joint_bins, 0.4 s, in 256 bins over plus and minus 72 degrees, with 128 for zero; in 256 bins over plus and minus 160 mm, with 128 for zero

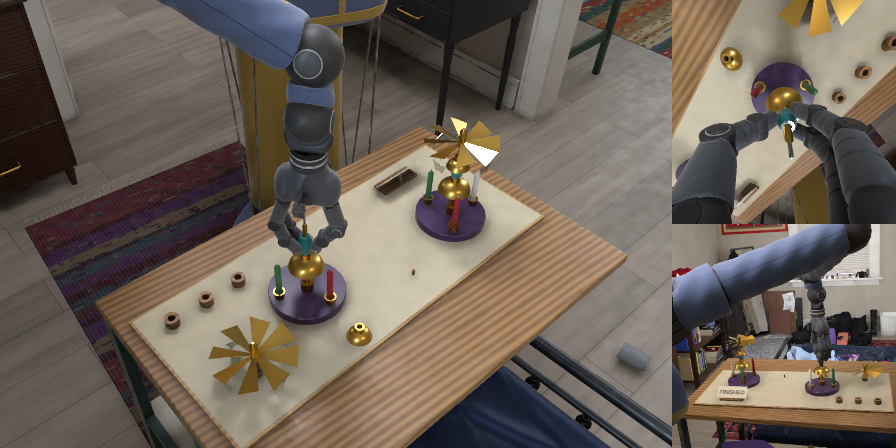R joints 110 33 -125 96 -67 15 -87, 799 -228 958, -3 -3 -100, -53 -84 4, 12, tips 0 -18 176, 15 16 177, -15 18 177. Torso joints 721. Base. Camera 1609 -455 1800, -68 24 -69, 33 95 0

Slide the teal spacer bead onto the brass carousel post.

128 128 128 128 128 128 128 32 128 120 130 128 134 129 128 136 130 128 128 128 128
